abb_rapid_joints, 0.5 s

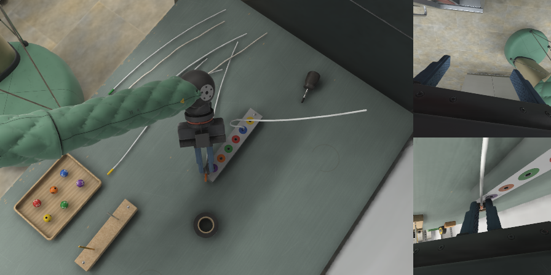R joints 103 -12 -118 70 69 -88 -57, 882 251 41, 60 -44 -67, 62 78 5, 14. L joints 118 5 62 133 53 88 35, 153 641 321, 0 0 -100, 0 -100 0, 110. Torso joints 515. Camera 1042 65 1135, -19 21 -96, 71 71 2
T_ROB_R: MoveAbsJ [103.1,-11.7,-117.5,69.9,69.0,-88.3,-56.6], vmax, fine, tool0;
T_ROB_R: g_MoveTo 14.2;
T_ROB_L: MoveAbsJ [118.1,5.3,61.5,133.4,53.1,87.7,35.0], vmax, fine, tool0;
T_ROB_L: g_MoveTo 110.0;
Set_torso [515.4];

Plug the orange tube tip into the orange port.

T_ROB_R: g_MoveTo 0.0;
